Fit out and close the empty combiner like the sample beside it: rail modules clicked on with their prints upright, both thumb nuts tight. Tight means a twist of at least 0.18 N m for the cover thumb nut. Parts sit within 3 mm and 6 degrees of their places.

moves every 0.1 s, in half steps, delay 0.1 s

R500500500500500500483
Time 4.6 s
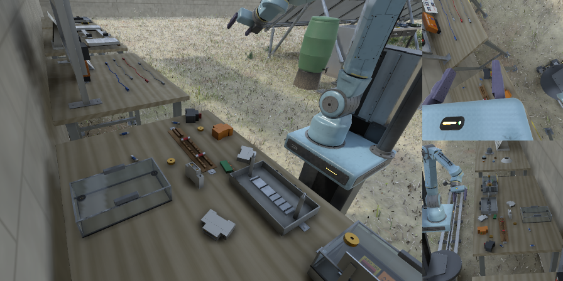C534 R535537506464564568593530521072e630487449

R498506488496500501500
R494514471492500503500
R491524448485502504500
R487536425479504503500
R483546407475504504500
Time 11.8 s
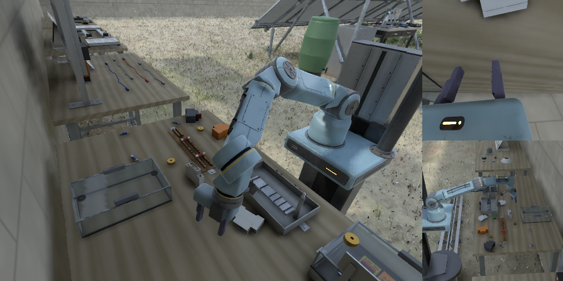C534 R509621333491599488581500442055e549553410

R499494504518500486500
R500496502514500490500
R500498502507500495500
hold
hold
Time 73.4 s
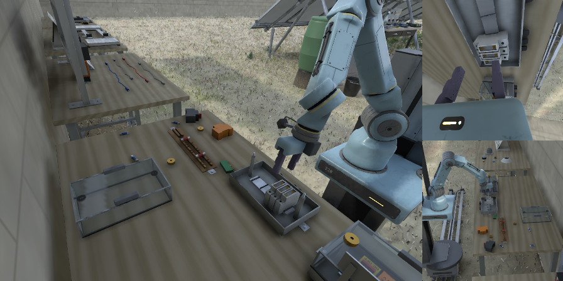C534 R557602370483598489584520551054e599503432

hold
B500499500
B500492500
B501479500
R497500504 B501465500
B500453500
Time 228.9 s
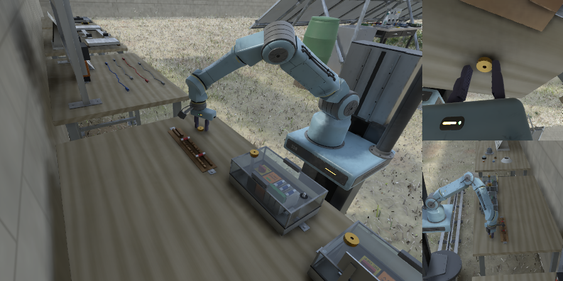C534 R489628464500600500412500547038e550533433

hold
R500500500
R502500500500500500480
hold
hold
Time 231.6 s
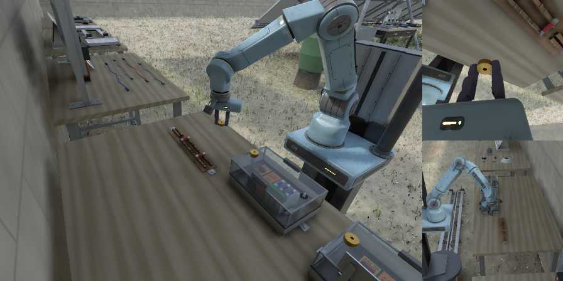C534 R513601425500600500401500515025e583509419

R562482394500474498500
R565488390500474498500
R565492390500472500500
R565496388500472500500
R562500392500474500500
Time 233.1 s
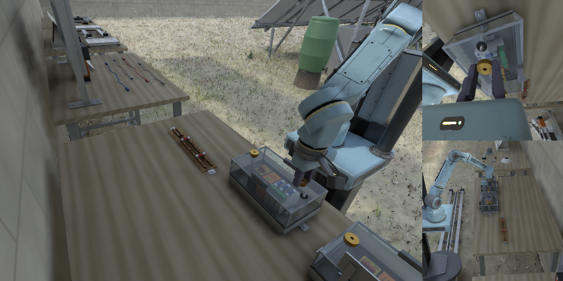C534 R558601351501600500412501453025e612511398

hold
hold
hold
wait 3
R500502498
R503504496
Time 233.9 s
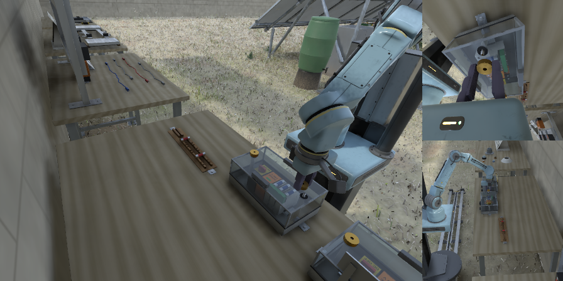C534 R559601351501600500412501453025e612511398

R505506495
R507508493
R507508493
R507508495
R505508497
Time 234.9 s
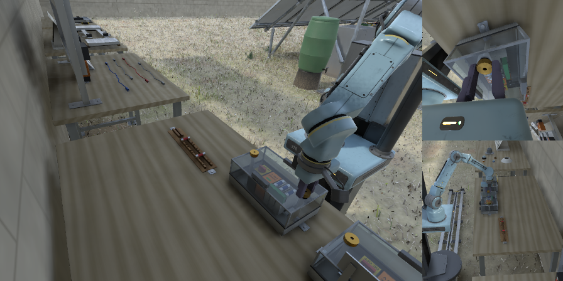C534 R561606349501600500412501453025e612513395

R500500500
R500500502
hold
hold
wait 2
R497502506502532502500
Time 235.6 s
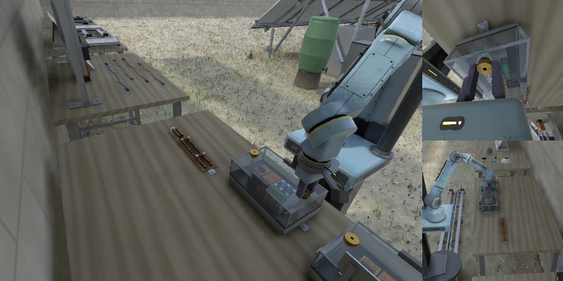C534 R561606349501600500411501455025e612513395

R497502510502566502500
R498504514502590502500
R500504516502606502500
R502504516502614502500
R504504515502614502500
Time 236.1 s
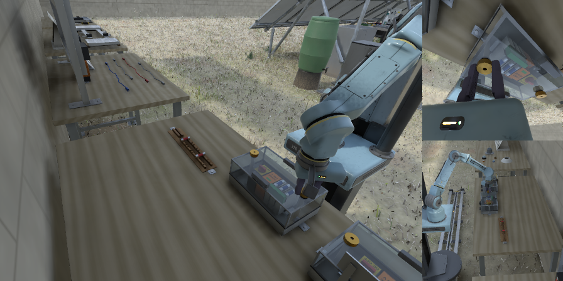C534 R561606351501600500410501543025e620516391

R506504513502614502500
R508504513504612503500
R508504511504600503500e548538463
R507504509504582503511e551552455
R503504507504548501500e537542465
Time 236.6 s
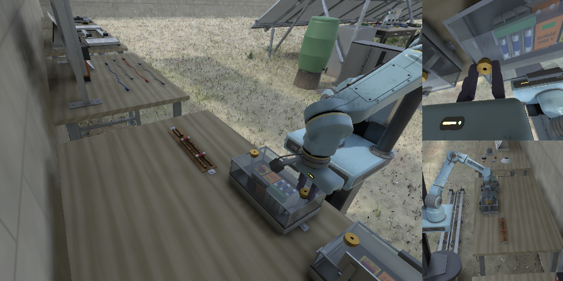C534 R563606353501600499470501595027e632524382

hold
hold
R500500500500494502500
R493498503500470500500
R487496504500440500500
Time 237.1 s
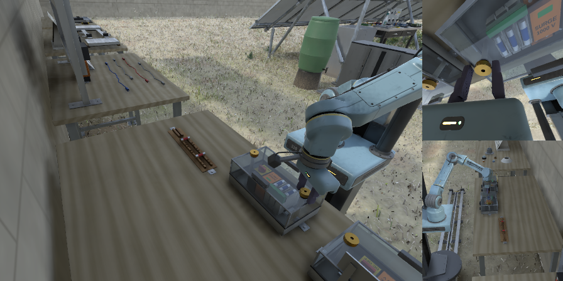C534 R563606353500600500469500595037e633526381

R486496500500412500500
R489498492500396498500
R490498486500392498500
R490500484498392498500
R496500483498390498500
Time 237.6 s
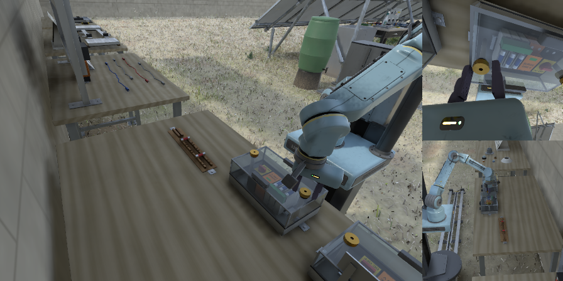C534 R560606351500600500405500531037e622518388

R498500484500392500500
R503498482500392500500
R505500482500390498500
R506500485500390498500
R512500488500390500500
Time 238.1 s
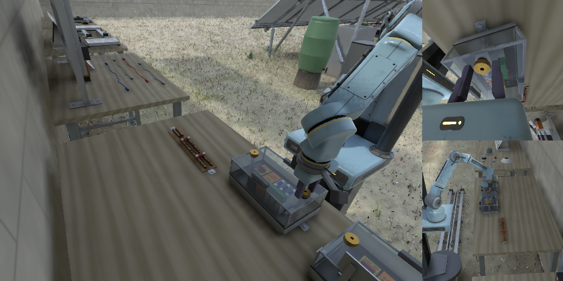C534 R560606347500600500424500435037e613514394

R516498490500390500500
R515500492500388498500
R515500496500390498500
R516500498500390500500
R518498503500392500500
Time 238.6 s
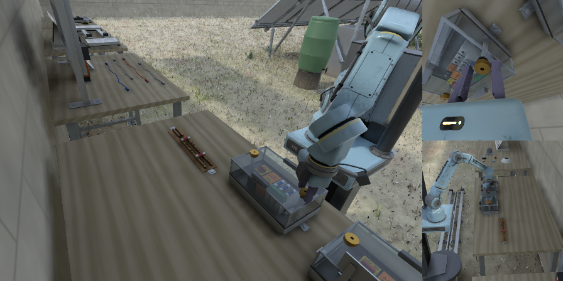C534 R565606346499600500527500404037e606510401

R516500504500392498500
R513500510500390498500
R512500512500390500500
R510498514500392500500e484490524
R506498515500390500500
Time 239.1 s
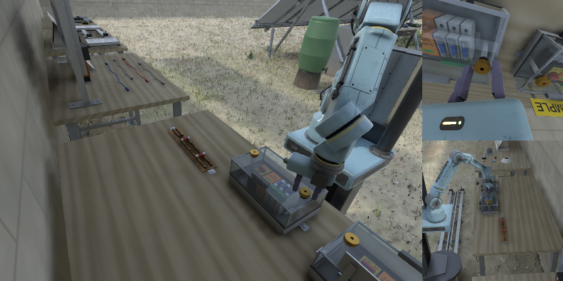C534 R568605349500600500593500463037e600508407

R500500516500388500500
R496502516500394500500
R492500511500406500500
R493500507500424500481
R495500503500454498500
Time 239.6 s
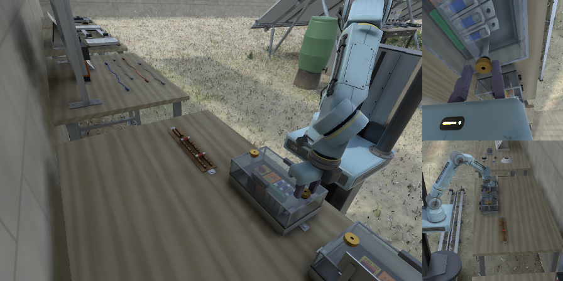C534 R566605352500600500586500551034e593507413

hold
hold
hold
hold
hold
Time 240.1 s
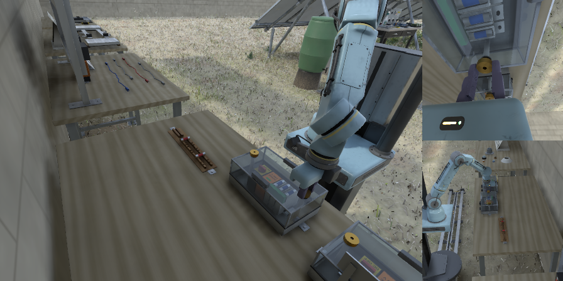C534 R566605352500600500582500557026e592507413

hold
R501500496500532500500
R501500494500568502500
R499500490500596502500
R497500490500610500500
R494500489500616502500
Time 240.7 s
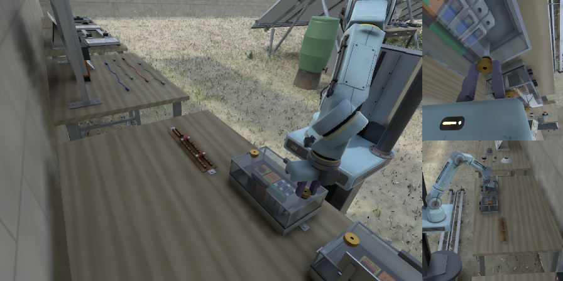C534 R567605350500600500600499496025e597507410

R491502491502616502500
R487502492502618500500
R485502494502620500500
R484502498502618502500
R482502501502616502500
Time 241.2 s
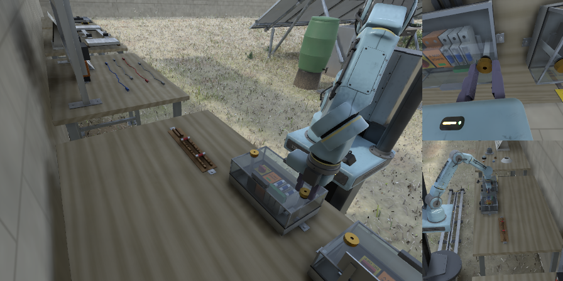C534 R565605347501600500543499410025e604509403

R481502505502620502500e531512470
R481502507502620502500
R482502512502618502500
R484502514502620502500
R485502518502620500500
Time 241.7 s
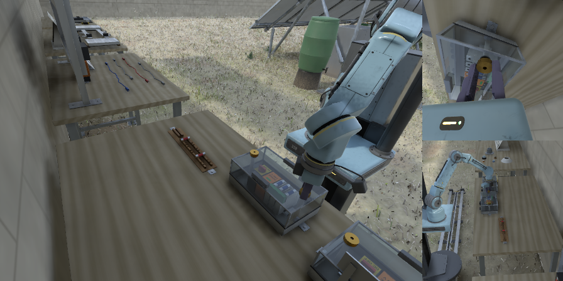C534 R561605348500600499430500429025e611512396

R489504521502618500500
R491504521504616501500
R495504521504616501500
R497504522504618501500
R501504522504616503500
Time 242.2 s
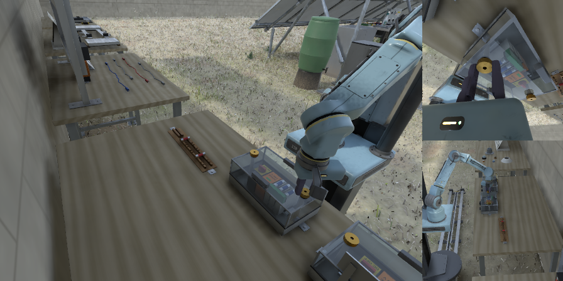C534 R561605351501600499404501529025e621516390

R503504521504616503500
R505504519502616502500
R506504517504602503500
R504504515504584501510
R500504512504548501500
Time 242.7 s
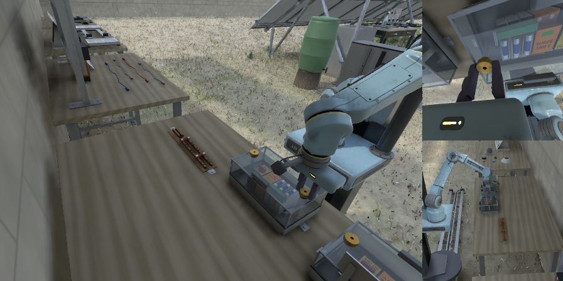C534 R563605353501600499460502591026e631523383

hold
hold
R500500500500494500500
R492500501500468500500
R486502502500438500500
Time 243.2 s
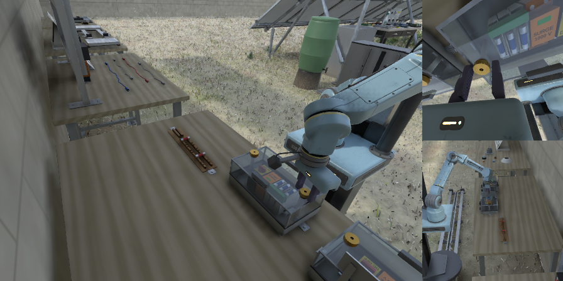C534 R562606354500600500458500591036e631523383

R484502496500412500500
R487500490500396500500
R492498487500392498500
R494498485500392498500
R496498483498388498500
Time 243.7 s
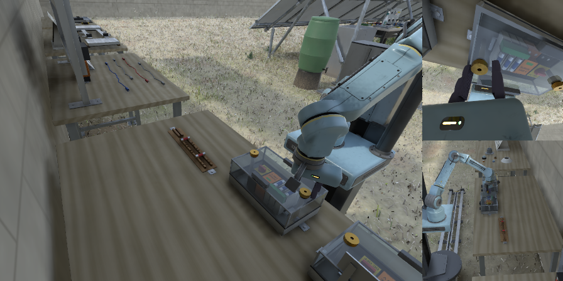C534 R559606351500600500401500510036e620517389

R501500482500390498500
R505500482500390500500
R509500483500388500500
R510500487500390498500
R512500488500390498500
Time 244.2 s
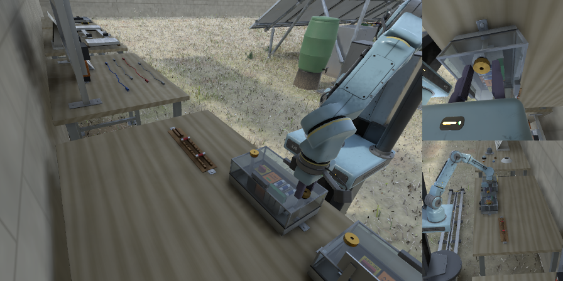C534 R560606347500600500433500426036e611513395

R513500492500392498500
R517500494500388500500
R516500498500388500500
R518498501500388498500
R516500504500388498500e483490522
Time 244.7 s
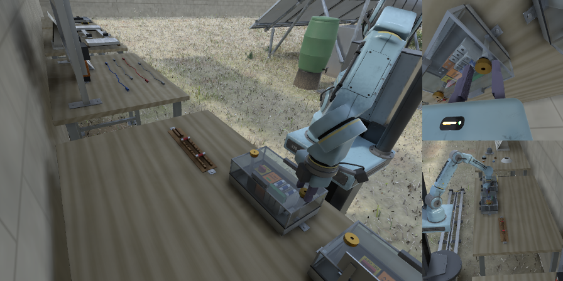C534 R564606346500600500529500404036e604510401

R515500508500390500500
R515498510500392500500
R510498514500390500500
R506500515500390500500
R504500515500390500500
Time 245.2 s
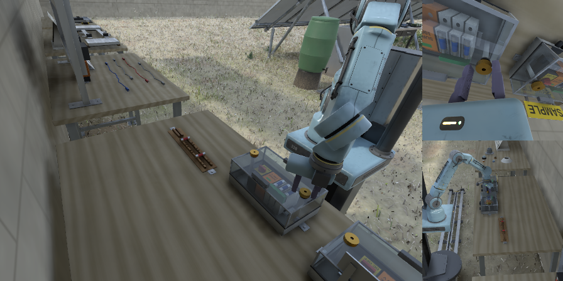C534 R567606350499600500599501486036e599507408

R498500514500390498500
R494500513500394498500
R492500511500406500500
R491500507500422500482
R495500503500456500500
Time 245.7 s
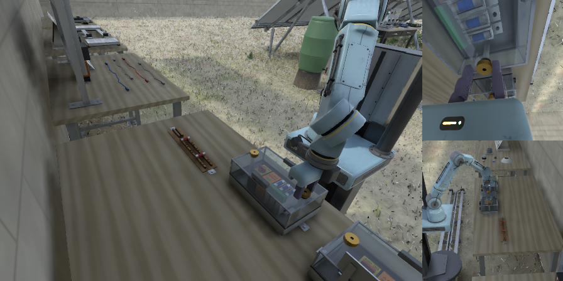C534 R566606353500600500576500565031e591507414

R498500502500486500500
hold
R500500500
hold
hold
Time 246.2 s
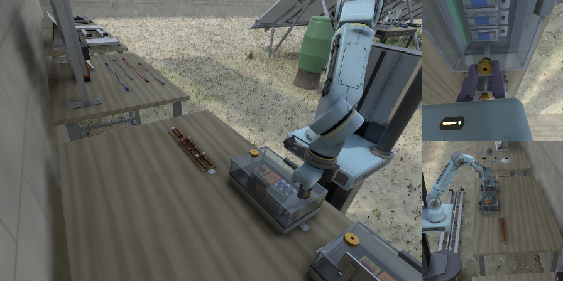C534 R565606353500600500574500567026e591507414

hold
R502500498500532500500
R503500494498566500500
R503500492500590500500
R501502490500604500500
R500502488500614500490
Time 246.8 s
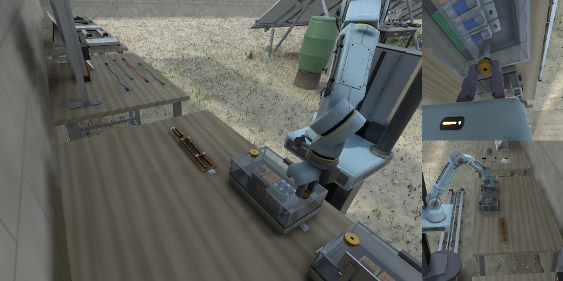C534 R566606351500600500598500522025e595507411

R496502489500614500500
R492502489500614500500
R489502490500614500500
R487502494500614502500
R484502496502616502500e531510470
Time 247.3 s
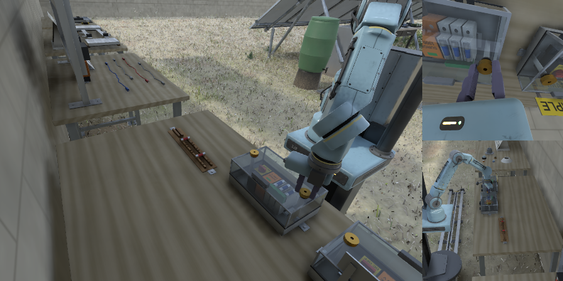C534 R566606348500600499558500419025e603509404

R484502500502614500500e529512470
R482502501502614500500e526512472
R481504505502612500500e526514473
R482504510502614502500e526514475
R484504514502614502500e526514475
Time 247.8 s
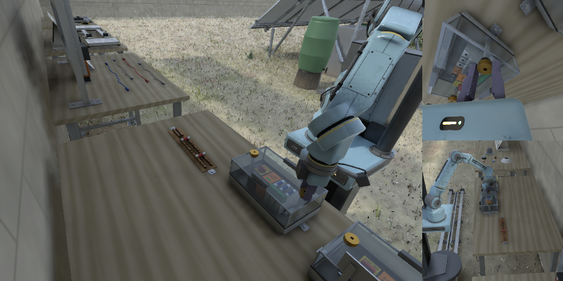C534 R563606347500600500458500409025e610512397

R484504516502614500500
R487504518502614500500
R489504521502614502500
R493504521504614501500
R495504521504614501500
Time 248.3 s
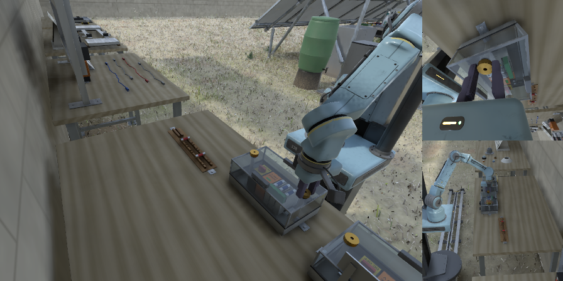C534 R561606349500600499401500483025e618516391

R499504522504612501500
R501504522502614500500
R503504521504614503500
R505504519504610503500
R506504517504598501500
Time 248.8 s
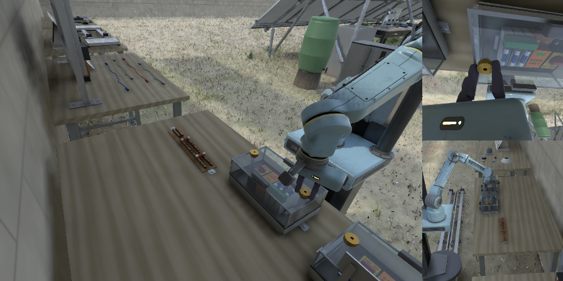C534 R562606352501600499436501577025e629522384

R504504515504580501511e537540467
R500504512504548501500e526532475
hold
R500502502502502500500
R500502500502494500500
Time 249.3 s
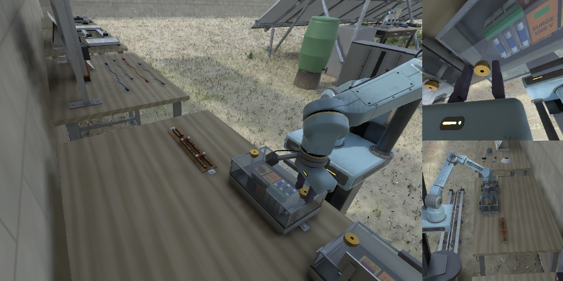C534 R562606354501600499479501598037e634528379

R495500503500470500500
R491500505500440500500
R490500501500414500500
R487500492500396498500
R488500486500390498500
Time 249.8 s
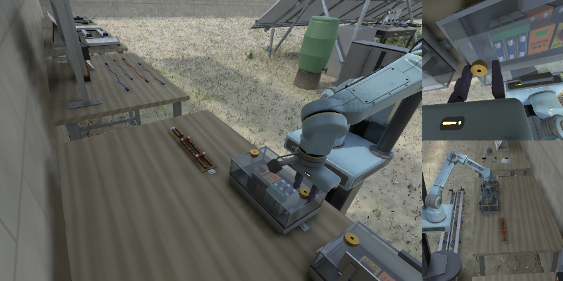C534 R561606354500600500435500576037e627522384

R492500487500392498500
R496498483498390500500
R498498484498390498500
R500500484500390498500
R503500482500390500500
